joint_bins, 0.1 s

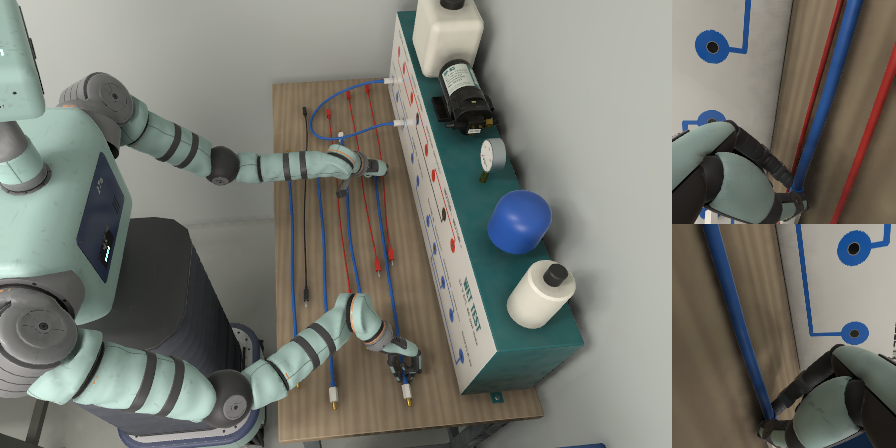R joints 49 17 -44 59 16 -87 64, 615 -208 14, 4 -58 -82, 100 -1 6, 1, tips 13 29 105, 13 49 106, 5 36 62. L joints 36 12 4 61 -7 -60 14, 628 368 14, 7 57 -82, -100 6 -5, 0, tips 13 -31 105, 13 -51 105, 5 -36 62. Torso joints 293. Base. Camera 440 -487 1011, 5 57 -82, 100 -9 0

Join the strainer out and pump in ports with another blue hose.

128 128 128 128 128 128 128 1 129 131 127 129 124 126 128 128 127 128 128 128 128 128 128 128 0 128 128 128 129 129 128 128 128 128 128 128 128 128
